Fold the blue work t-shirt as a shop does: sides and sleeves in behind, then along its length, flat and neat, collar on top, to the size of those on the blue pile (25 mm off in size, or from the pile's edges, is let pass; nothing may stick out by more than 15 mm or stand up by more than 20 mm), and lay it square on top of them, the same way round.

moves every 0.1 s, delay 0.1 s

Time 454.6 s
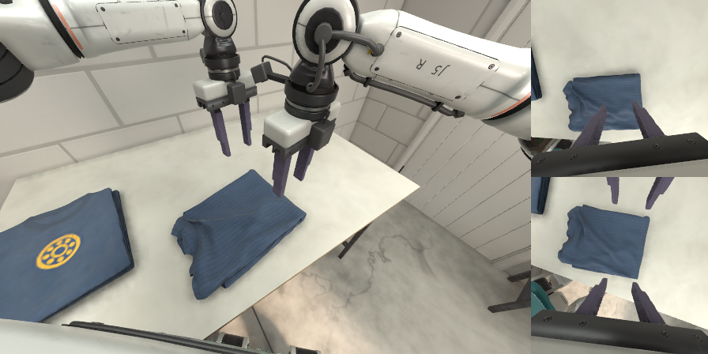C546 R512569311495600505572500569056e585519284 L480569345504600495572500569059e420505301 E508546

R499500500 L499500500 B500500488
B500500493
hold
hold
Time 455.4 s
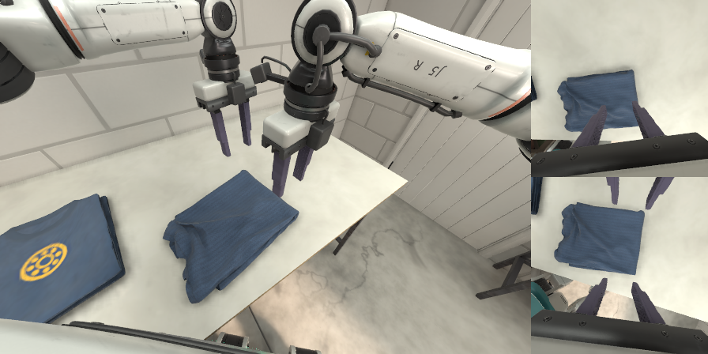C546 R512570313496600505573500569056e584521286 L481570346504600495572500569059e421507301 E508546

R500524521500500500516 L506525515500500500513
R500528522 L506528515
R500529520500500501506 L506529513500500500513
R500529518 L506529511e511513505
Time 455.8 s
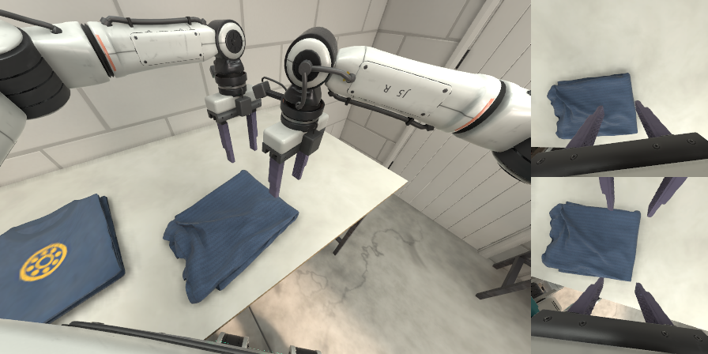C546 R512581322496600504572500569078e581527287 L483581352504600495572501569078e426514304 E508546

R499529516 L505529509e509513504
R498530513 L504530507e507516504
R498531511501499500503 L504531506500500499503e506515503
R500532510 L504532504
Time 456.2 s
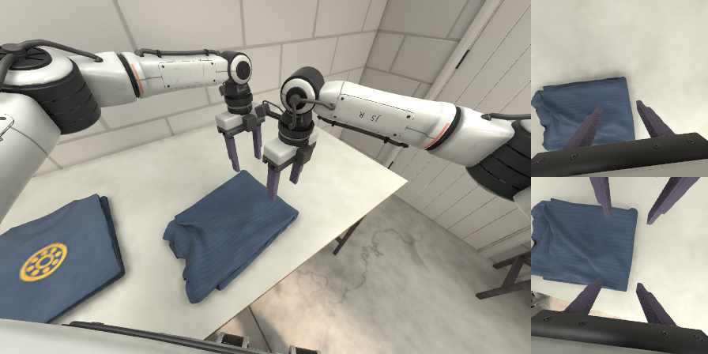C546 R511595328495600504572501569081e579533288 L485595355504600495573501569081e430520306 E508546

R499532508 L503532504
R499527505 L502527503
R499519503 L501519501
R500510501 L501510500
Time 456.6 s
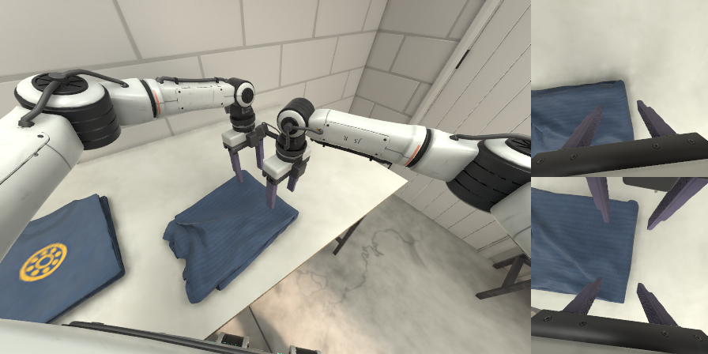C546 R511607331495600505572500570081e578539288 L486607357505600494573500569081e432527307 E508546

hold
hold
hold
hold
R500504500 L500505500
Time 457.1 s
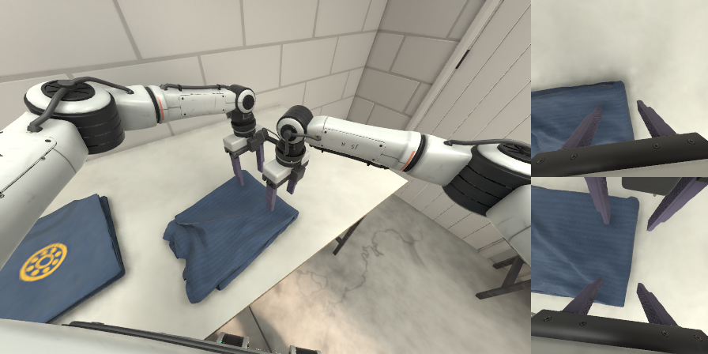C546 R511609331495600505572500569081e578540288 L487609357505600495573500569081e432527307 E508546

R500510500 L499510499
R500513500500501500500 L499512499
R500512500 L498512499501499501500
R500511500 L498512498
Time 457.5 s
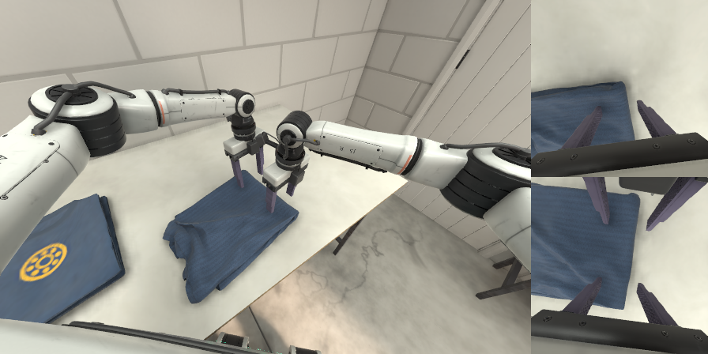C546 R511613331495600505573500569081e577542287 L486613357505600495572500569081e432530307 E508546

R500511501 L499511499
R500507501 L499507500
hold
hold
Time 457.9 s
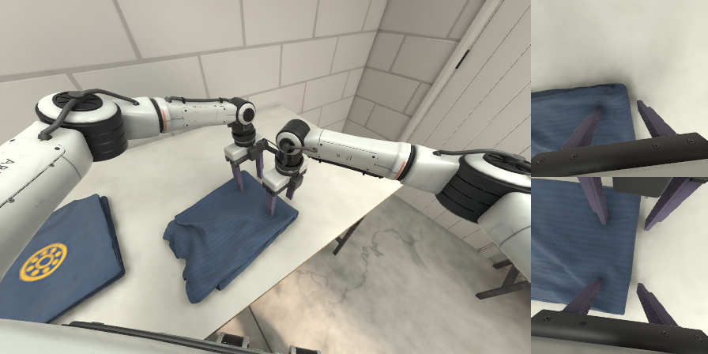C546 R511617332495600505573500569081e577544287 L486617356504600495572500569081e432531307 E508546

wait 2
R500501500 L500501500
L500502500
R500501500
R500501500 L500501500
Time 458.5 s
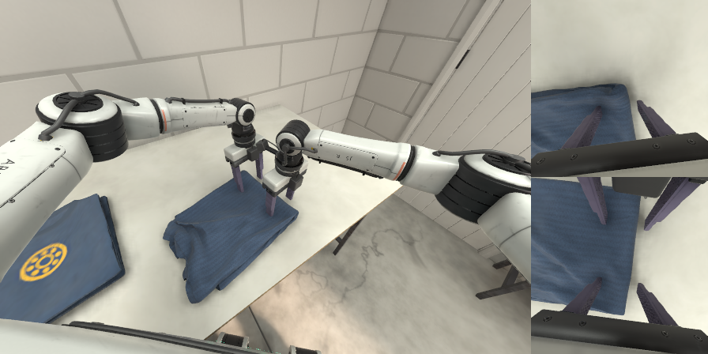C546 R511617332495600505573500569081e577544287 L486617356504600495572500570081e432531307 E508546

L500501500
R500502500 L500502500
hold
L500501500
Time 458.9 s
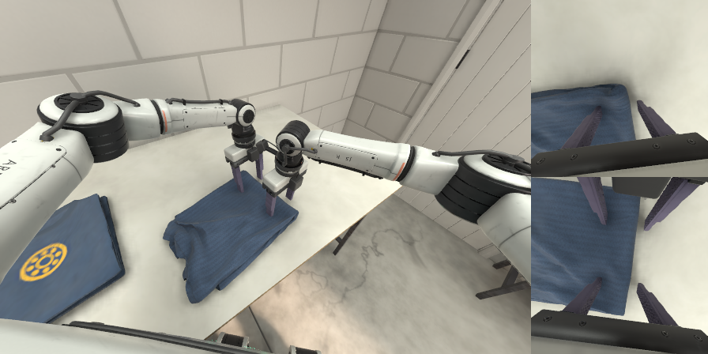C546 R511617332495600505573500569081e577544287 L486618356504600495572500570081e432532307 E508546

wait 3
R500501500 L500501500
R500502500 L500502500
R500502500 L500502500
L500502500
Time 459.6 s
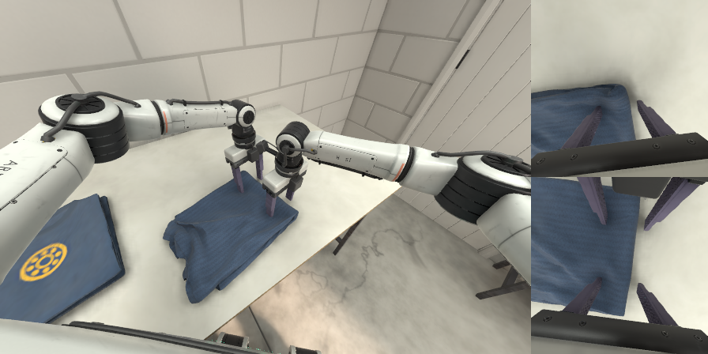C546 R511618332495600505573500569081e577544287 L486618356504600495572500569081e432532307 E508546

R500502500 L500502500
L500502500
hold
R500501500 L500502500
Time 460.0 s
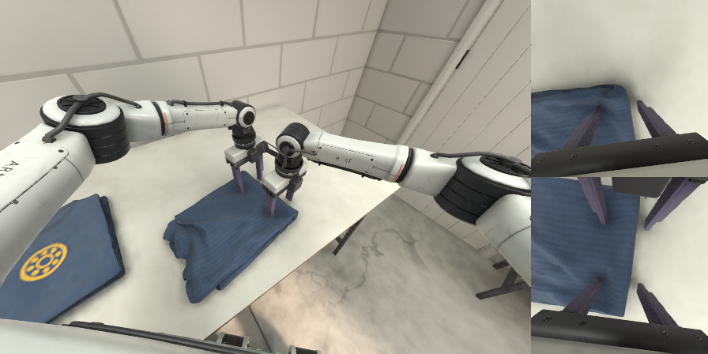C546 R511618332495600505573500569081e577545287 L486619356504600495572500570081e432532307 E508546

R500502500
L500502500
L500503500
hold
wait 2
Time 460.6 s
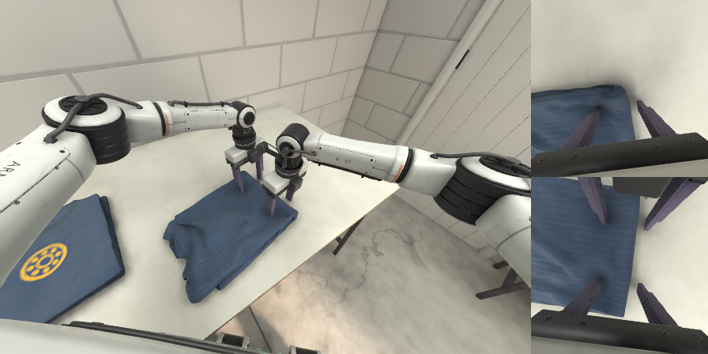C546 R511619332495600505573500569081e577545287 L486619356504600495572500570081e432532307 E508546

R499501500500500499493 L500502499500500499493
R498501499 L499502498
R497501498500500500485 L498502497500500500485
R497501497 L497502497
R497501498500500499492 L497502498501500499492
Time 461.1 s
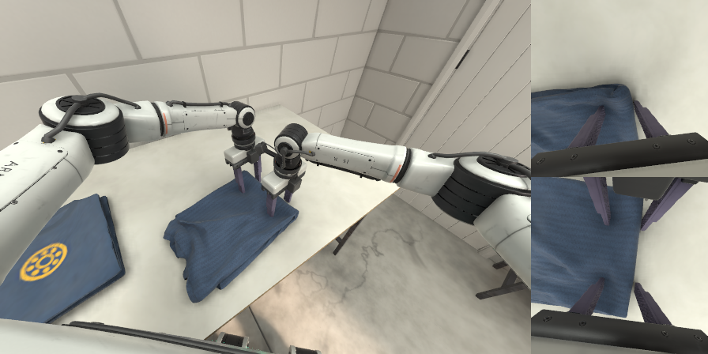C546 R510619331495600505573500569066e576545288 L485619355504600495572501569066e431532307 E508546

R496501497501500498500 L496502497502500498500
R496500497503500498490 L496502497502500497490
R497501497503500497490 L496502496503500496490
R498501498504500496493 L496502497504499495493
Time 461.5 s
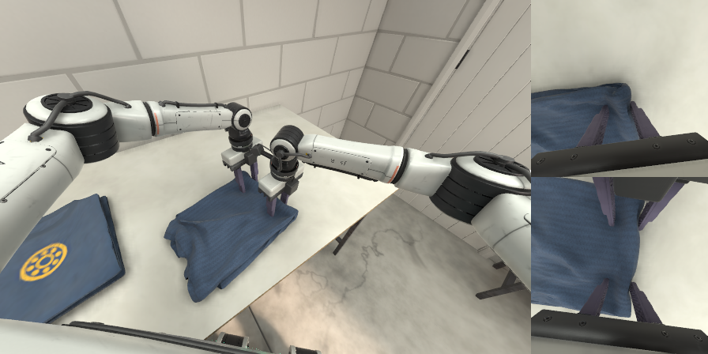C546 R508619330497600508573497569048e575544288 L484619354507600498572497569048e425531306 E508546

R497501497504501495500 L495502497504499495500
R497502497505501494494 L496503497504500495494
R497502498505500494500 L496503497505500495500
R498502498504500496500 L497503497504499495500
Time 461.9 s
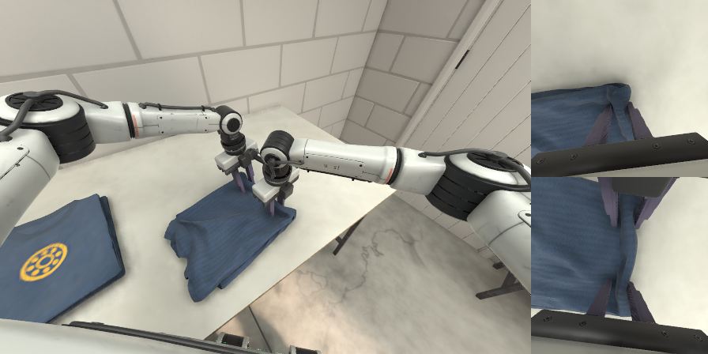C546 R507618329505599514573487568035e571543289 L482618353514599504571487569035e416530304 E508546

R498503498502500498500
hold
R500504500 L499505499500500500500
R500504500500500499503 L499505499500500500503
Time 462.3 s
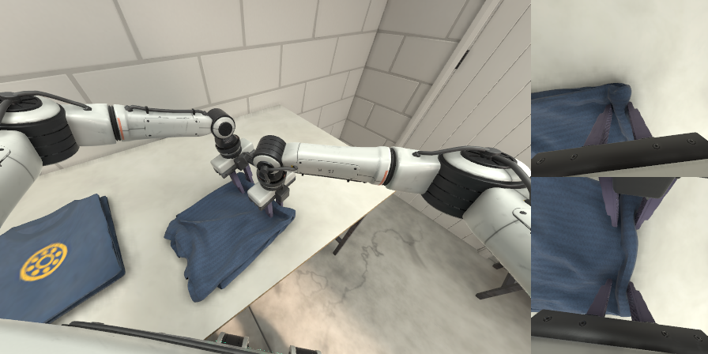C546 R506618328508598517572483567035e571542289 L482618353517598508570483569035e414530303 E508546

R500504500500500499503 L499505499500500500503
R500504500500500500503 L499505499499500500503
hold
R500504500500500500497 L498505499500500500497
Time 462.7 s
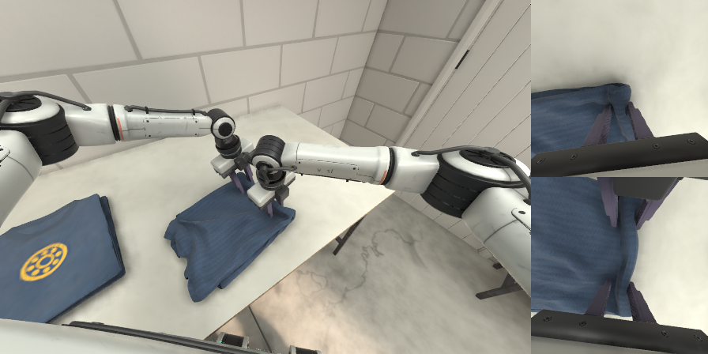C546 R506618328508598517572483567038e570542289 L482618353517598508570482569038e414530304 E508546

hold
hold
R501504500
hold
hold
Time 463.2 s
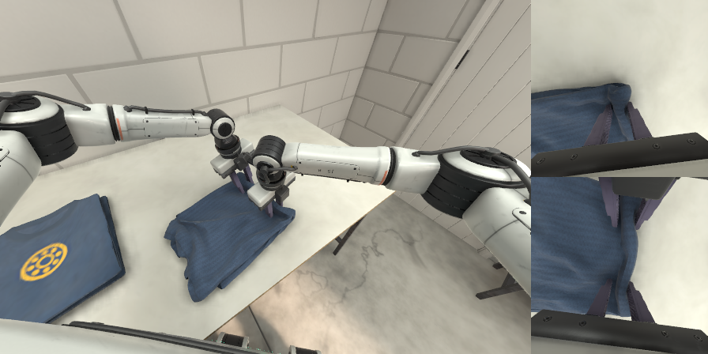C546 R506618328508598517572483567035e571542289 L482618353517598508570482569035e413530303 E508546

R501504500500501499503 L499505499499500500503
hold
hold
hold
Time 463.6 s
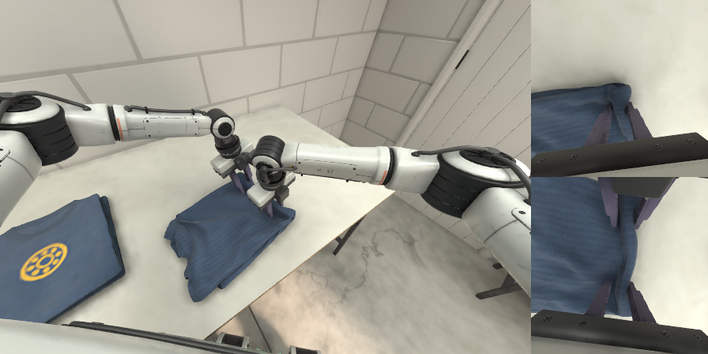C546 R506618328508598517572482567037e570542289 L482618353517598508570482569037e413530303 E508546

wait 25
R500504500500500500490 L499505499500500500490
R499504499501500498490 L498505498501500499490
R498503498503500496490 L496505497503500497490
R497503497504500495500 L496505497504500495500
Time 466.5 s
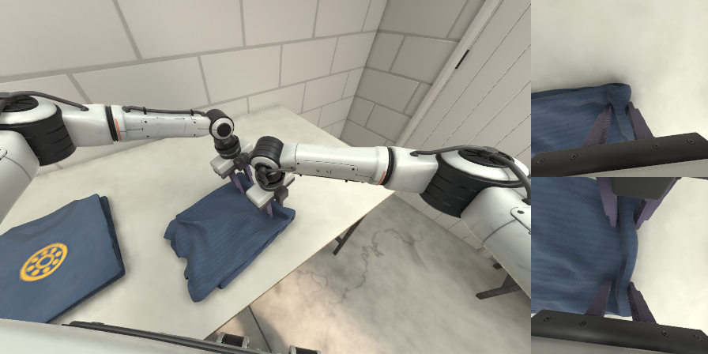C546 R506618328511597520572479566037e569542290 L482618352519598510570479569033e411530303 E508546

R497504497505500495500 L496506497504499494490
R499504498505501495490 L497506497505499494490
R498505497504501495490 L496506497505499495490
R498504498503500495492 L495507496503500497490
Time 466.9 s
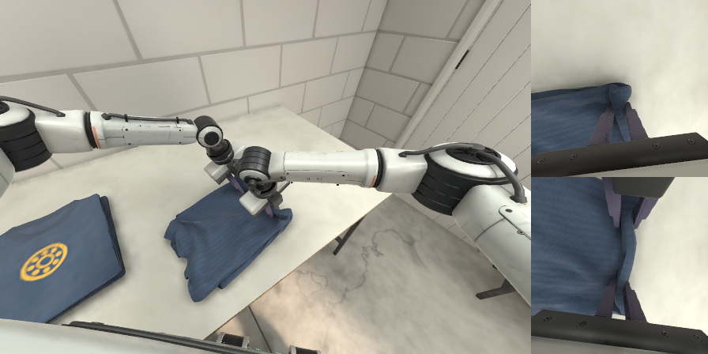C546 R505618327518595526571469564017e565541290 L481617352527594518567468567027e403531299 E508546

R498505498502500497500 L495508496501500498500
R499505499501500499494 L498506498500500499493
R499505499500500500494
hold
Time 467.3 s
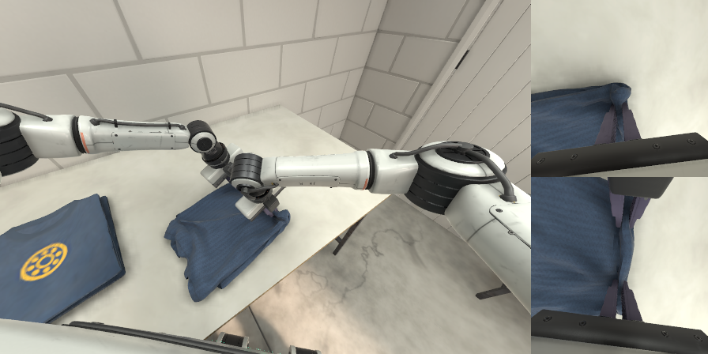C546 R504618326520594529570465563009e562541290 L480617351529594520566466566013e401531298 E508546

hold
R500501501500500500500 L500501501500500500500
L500501501500500500496
L499502500500500500509
hold
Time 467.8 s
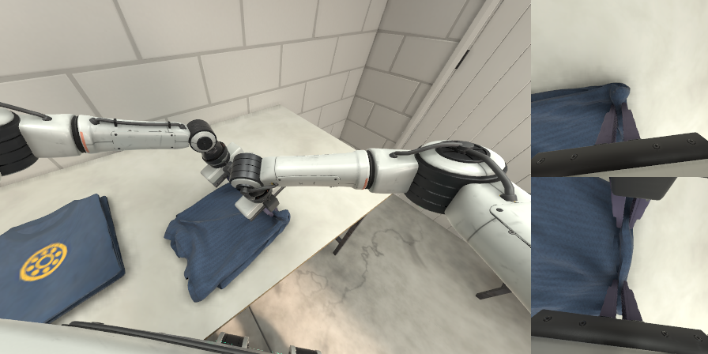C546 R505618326521593529570465562009e562540290 L480617351529594520566465566011e401531298 E508546

L499502500
L499503500499500500494
L499502500499500500494
L499502500500500500494
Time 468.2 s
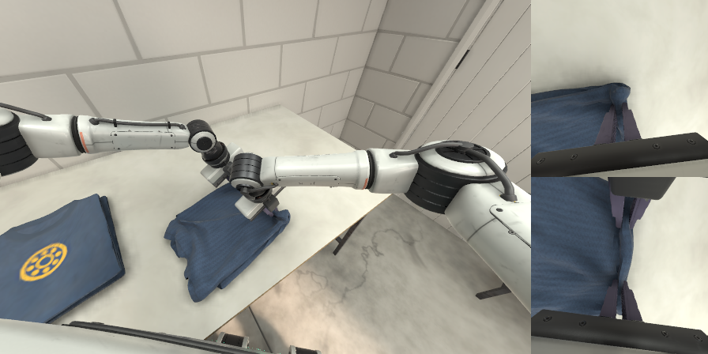C546 R505618326521593529570465562009e562540290 L480617351529594519566465566013e401531298 E508546

L499502500500500501493
L499503500500499501495
L499502500500499500495
L499502500500500500495
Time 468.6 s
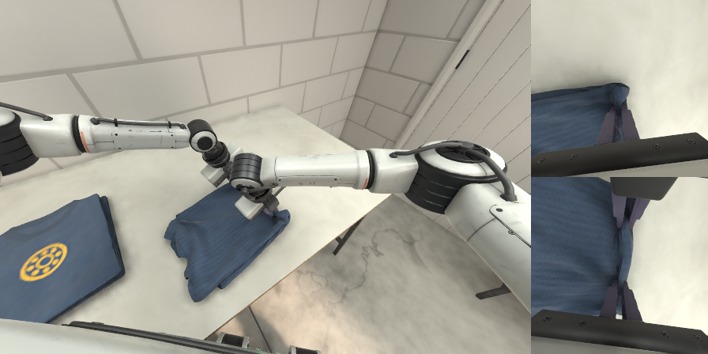C546 R505618326521593529570465562009e562540290 L480617351529594520566465566009e401531298 E508546

hold
hold
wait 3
R499495499500499500500 L498496499
R499488498500498499500 L497489499500500499500
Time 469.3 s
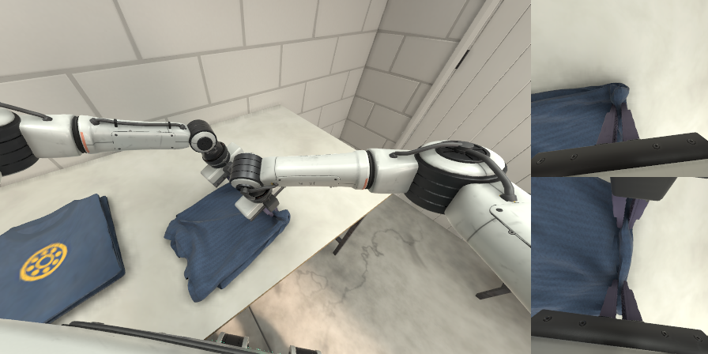C546 R505617326521593529570465563009e563540290 L480617351529594520566465566009e401530298 E508546

R499479497500498499500 L497480499
R498472497500497498500 L497474498501500498500
R498469497501498498500 L497470498501500498500
R497469498501499498500 L497470499502500498500e491486493
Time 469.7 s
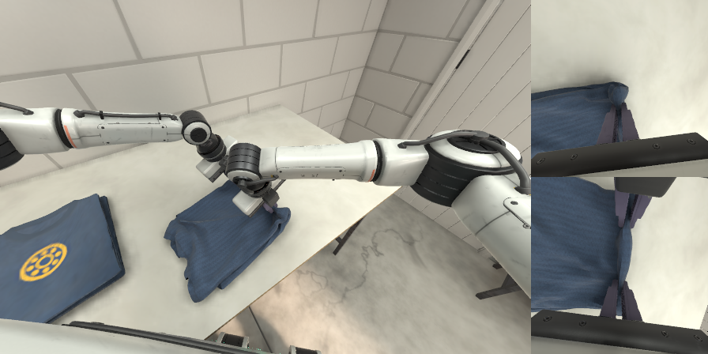C546 R504607325521593530567464565009e562534290 L479608350531593521566464566009e397527295 E508546

R497470498501499498500 L497470499502500498500
R497470499502499498500 L497470499502500498500
R497470499502500497500 L497469499502500498500
R497469499502500497500 L497469500502500498500
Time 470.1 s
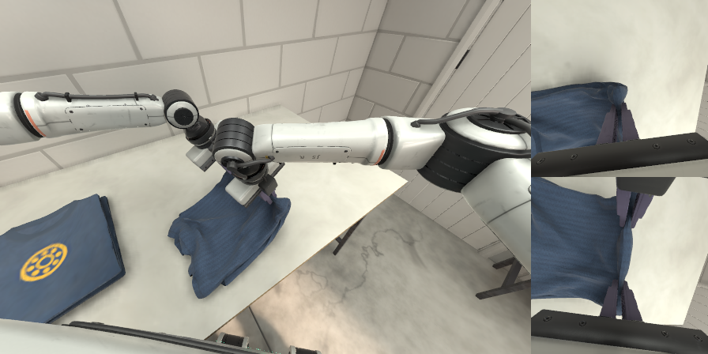C546 R502594324523592533565460565009e560526290 L477594349533591523565460565009e393522291 E508546

R497469499502500498500e493474497 L497470499502500498500
R497470499502500498500e493469495 L497470499502500498500
R497470499502500497500e492467493 L497469500502499497500
R497470499503499497500e493469492 L497469500502499497500
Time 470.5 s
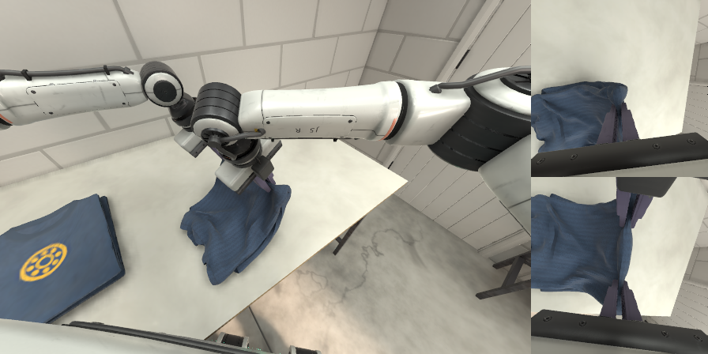C546 R501581324526590536563456564009e557514288 L476581349536590526563456564009e389518288 E508546

R498469500503499497500e492473492 L497469499503499497500
R499470501504498496500e492472490 L497470500504498497500
R498470502504498496500e492473489 L496470501504497496500
R498469502504498496495e493478490 L496469501505498496500
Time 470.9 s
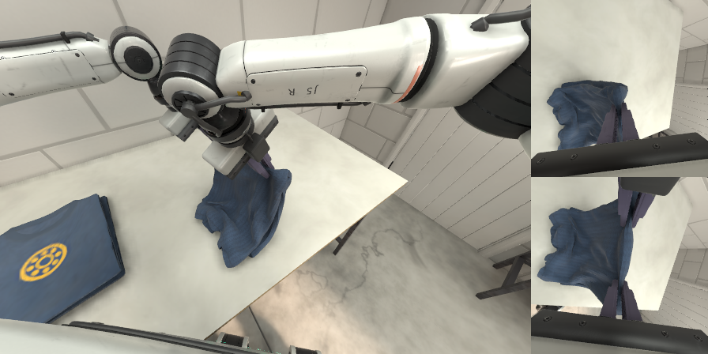C546 R500567324530586541559449562009e554502284 L475567349539586531560450563009e386515284 E508546

R497469503504497496500e492475487 L496470501505498496500
R498470503505497496500e491475486 L496470501504498496500
R498470504505498496500e492481488 L495470501504497496500
R498470504504498496500 L495470502504497496500
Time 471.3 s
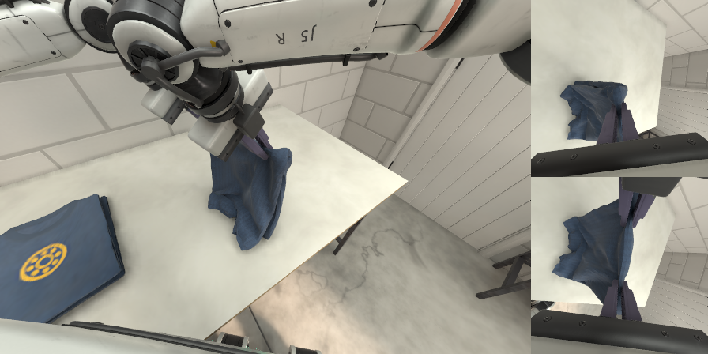C546 R499555325532582547555443561009e551494280 L473555349543582537555444561009e384513281 E508546

R498470505505496496500 L495470502505496496500e494493490
R498470506506494496500e496478484 L495470502506495495500
R498470507507494495500e497477483 L495470502507494495500
R498470507507494495500e498484488 L494471503507493496500
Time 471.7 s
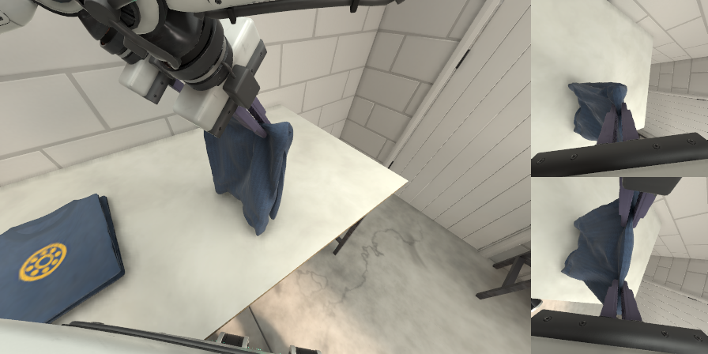C546 R498540328534576556547435560008e548484273 L471540350546576547546435560009e380510276 E508546

R498471509506493496500e501489491 L493471503506493496500
R499471511506493496500 L493471504506493496500
R498471512506493496500 L493471504506493496500
R497472512506493496500 L493472504506493496500
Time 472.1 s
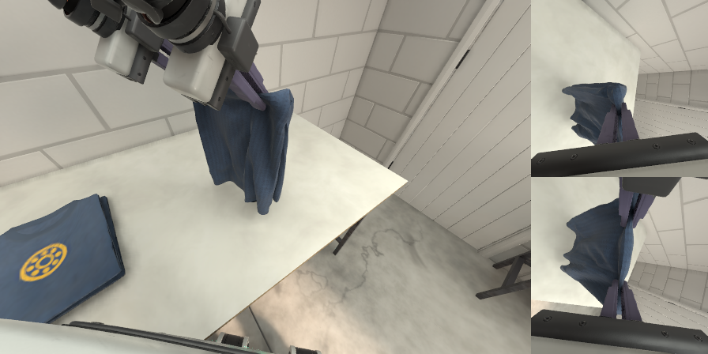C546 R497529331533569565537428558008e548481270 L468529351544569557538428558009e379509273 E508546

R498477510506495496500 L494478503505494496500
R499484507504496497500 L496484502504496497500
R499492504 L497492502
R500497501 L499497501
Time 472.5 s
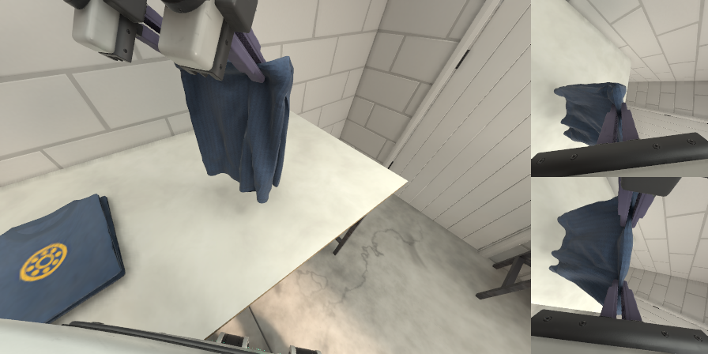C546 R497519336530562572528422555008e549478268 L465519352543562566529422555009e378508272 E508546

R500500500501500500500
hold
hold
hold
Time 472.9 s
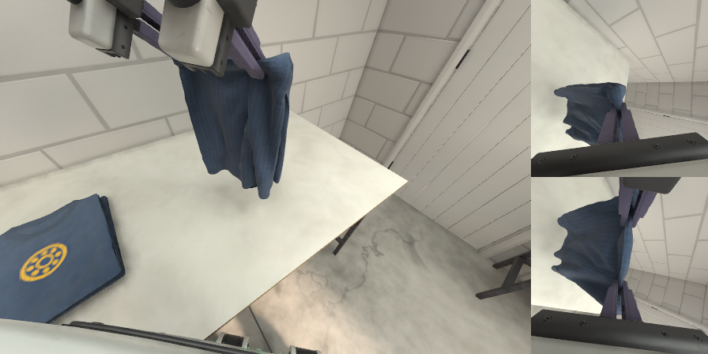C546 R496519336530562573529421555008e549478268 L465519352543562566529422555009e378508272 E508546

hold
hold
hold
hold
hold
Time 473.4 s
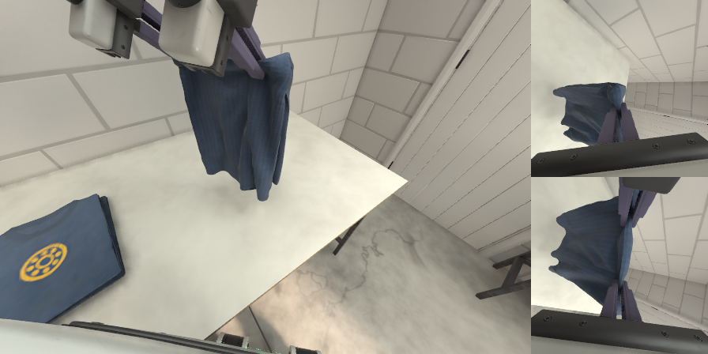C546 R496519336530562573529421555008e549478268 L465519352543562566529422555009e378508272 E508546

hold
hold
hold
hold
B500500504
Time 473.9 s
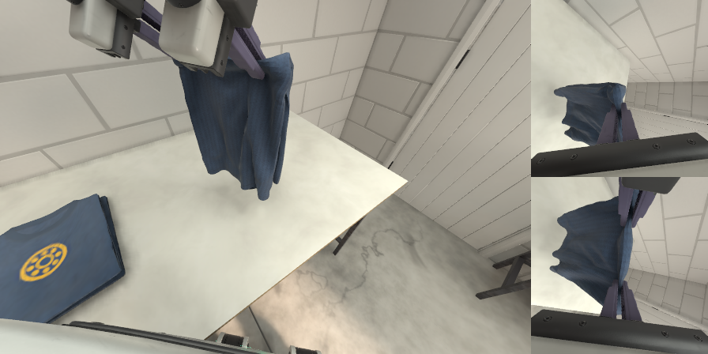C546 R496519336530562573529421555008e549478268 L465519352543562566529422555009e378508272 E508546

B500500512
B500500521
B500500530
L499500499 B500500539
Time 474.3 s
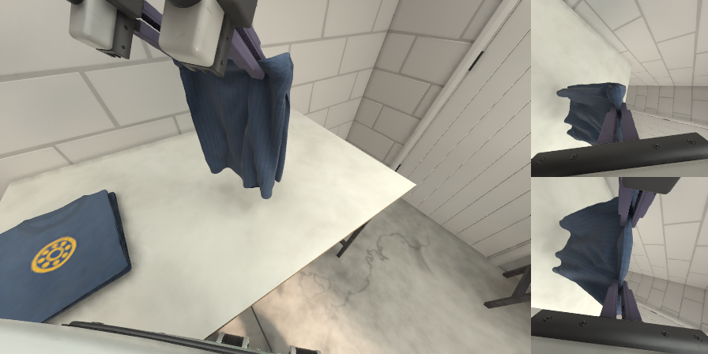C546 R496519336530562573529421555008e550478267 L465519352543562566529422555009e379508273 E508546

R499499499 L498500499 B500500547
L498499500501499499500 B500500555
B500500561
R499500500 B500500566
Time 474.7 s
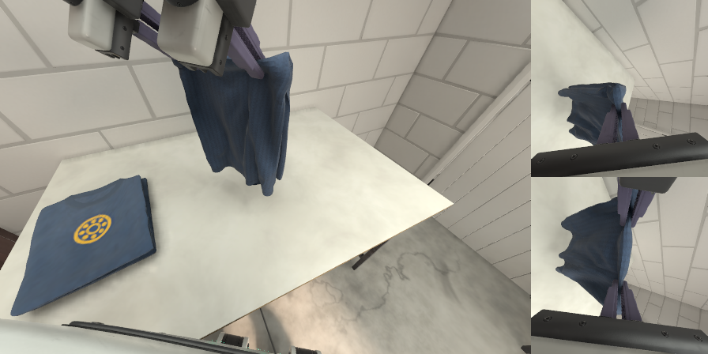C546 R496519336530562573529421555008e549478267 L465519352543561567528421555009e378508271 E508546

L499500500 B500500571
B500500575
B500500578
B500500580
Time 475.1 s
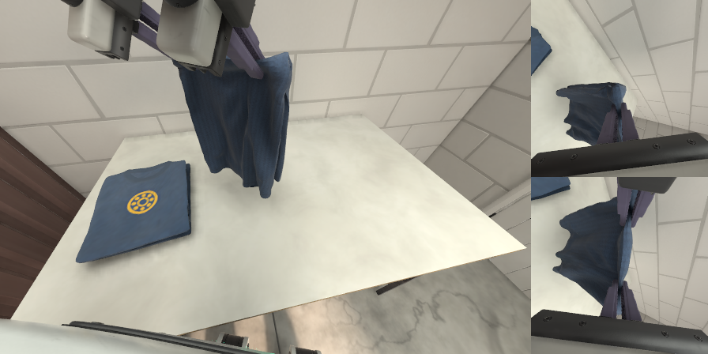C546 R496519336530562573529421555008e548478267 L465519352543561567528421555009e377508271 E508546

B500500580
L500500499499499500500 B500500580
B500500579
L500499500 B500500576
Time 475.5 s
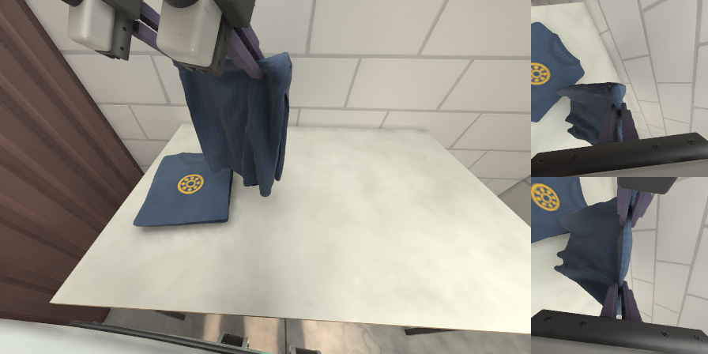C546 R496519336530562573529421555008e548478267 L465519352542562566528422555009e378508271 E508546

L500499500500500500500 B500500572
B500500567
B500500562
B500500556
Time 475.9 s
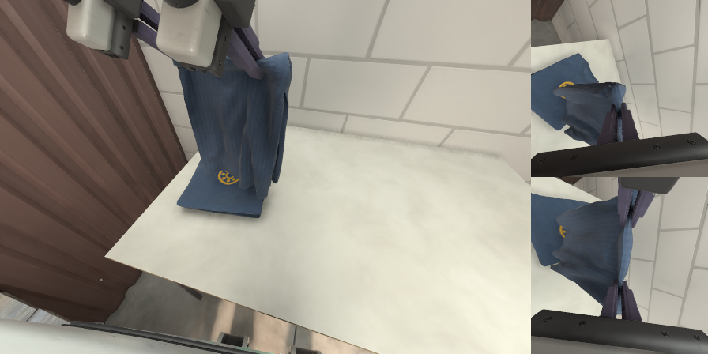C546 R496519336530561573529421555008e548478267 L465519352542562566528421555009e378508271 E508546

B500500549
L501500500 B500500541
R501500500 B500500533
L501500501 B500500524
